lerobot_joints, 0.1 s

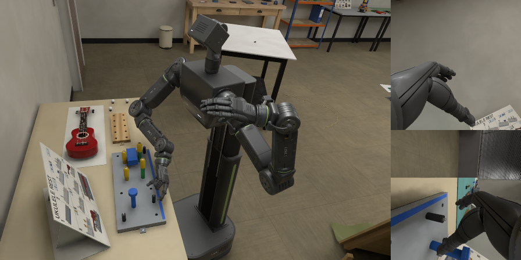R joints 45 13 -92 105 2 -49 -3, 389 157 908, 69 10 -72, -13 99 2, 81, tips 12 -10 103, 20 89 104, 5 87 105, -8 34 56, -18 33 50. L joints 0 63 74 120 115 -74 19, 312 383 1431, 56 -64 -53, -66 4 -75, 81, tips 13 10 103, 18 -89 104, 3 -90 105, -11 -90 102, -24 -88 86. Torso joints 821. Base. Camera 732 907 1844, -46 -67 -58, -85 51 9
{"right_j1.pos": 44.8, "right_j2.pos": 12.9, "right_j3.pos": -92.3, "right_j4.pos": 105.2, "right_j5.pos": 2.2, "right_j6.pos": -49.4, "right_j7.pos": -3.3, "right_grip.pos": 100, "right_thumb_x.pos": 12.3, "right_thumb_y.pos": -10.2, "right_thumb_z.pos": 103.3, "right_index_x.pos": 19.6, "right_index_y.pos": 89.5, "right_index_z.pos": 104.2, "right_middle_x.pos": 5.3, "right_middle_y.pos": 87.4, "right_middle_z.pos": 105.1, "right_ring_x.pos": -8.0, "right_ring_y.pos": 33.6, "right_ring_z.pos": 55.6, "right_little_x.pos": -18.1, "right_little_y.pos": 33.0, "right_little_z.pos": 50.2, "left_j1.pos": -0.5, "left_j2.pos": 63.0, "left_j3.pos": 74.0, "left_j4.pos": 120.1, "left_j5.pos": 115.0, "left_j6.pos": -74.4, "left_j7.pos": 19.2, "left_grip.pos": 100, "left_thumb_x.pos": 12.6, "left_thumb_y.pos": 10.4, "left_thumb_z.pos": 103.3, "left_index_x.pos": 17.7, "left_index_y.pos": -89.0, "left_index_z.pos": 104.3, "left_middle_x.pos": 3.4, "left_middle_y.pos": -89.5, "left_middle_z.pos": 105.2, "left_ring_x.pos": -10.5, "left_ring_y.pos": -90.1, "left_ring_z.pos": 102.1, "left_little_x.pos": -23.7, "left_little_y.pos": -87.9, "left_little_z.pos": 85.7, "t1.pos": 820.8, "forward.pos": 0.0, "left.pos": 0.0, "turn_left.pos": 0.0}

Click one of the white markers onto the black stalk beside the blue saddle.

{"right_j1.pos": 45.3, "right_j2.pos": 12.9, "right_j3.pos": -92.1, "right_j4.pos": 106.2, "right_j5.pos": 2.8, "right_j6.pos": -50.3, "right_j7.pos": -3.5, "right_grip.pos": 98, "right_thumb_x.pos": 12.3, "right_thumb_y.pos": -5.2, "right_thumb_z.pos": 104.3, "right_index_x.pos": 20.0, "right_index_y.pos": 84.0, "right_index_z.pos": 105.2, "right_middle_x.pos": 5.3, "right_middle_y.pos": 79.2, "right_middle_z.pos": 105.1, "right_ring_x.pos": -8.0, "right_ring_y.pos": 33.6, "right_ring_z.pos": 55.6, "right_little_x.pos": -18.0, "right_little_y.pos": 33.0, "right_little_z.pos": 50.3, "left_j1.pos": -0.5, "left_j2.pos": 63.0, "left_j3.pos": 74.0, "left_j4.pos": 120.1, "left_j5.pos": 115.0, "left_j6.pos": -74.4, "left_j7.pos": 19.2, "left_grip.pos": 100, "left_thumb_x.pos": 12.6, "left_thumb_y.pos": 10.3, "left_thumb_z.pos": 103.3, "left_index_x.pos": 17.8, "left_index_y.pos": -89.0, "left_index_z.pos": 104.3, "left_middle_x.pos": 3.4, "left_middle_y.pos": -89.5, "left_middle_z.pos": 105.2, "left_ring_x.pos": -10.6, "left_ring_y.pos": -90.1, "left_ring_z.pos": 102.1, "left_little_x.pos": -23.7, "left_little_y.pos": -87.9, "left_little_z.pos": 85.7, "t1.pos": 820.9, "forward.pos": 0.1, "left.pos": -0.1, "turn_left.pos": 0.0}
